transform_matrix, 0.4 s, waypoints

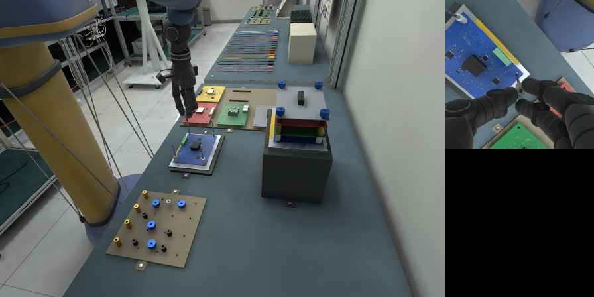R 490 -268 118, -6 5 -100, -43 90 7, 0, tips 0 -13 176, 15 12 178, -15 5 176. Base. Camera 570 -1029 538, 3 78 -62, 99 -10 -7
matrix: -0.901 -0.430 -0.057 0.490 -0.433 0.900 0.051 -0.268 0.029 0.070 -0.997 0.118; gripper: 0.000; thumb: 0.000 -0.013 0.176; index: 0.015 0.012 0.178; middle: -0.015 0.005 0.176
base: 0.000 0.000 0.000

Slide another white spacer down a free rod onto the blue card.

matrix: -0.901 -0.430 -0.056 0.490 -0.433 0.900 0.051 -0.269 0.028 0.070 -0.997 0.112; thumb: 0.000 -0.008 0.175; index: 0.015 0.002 0.175
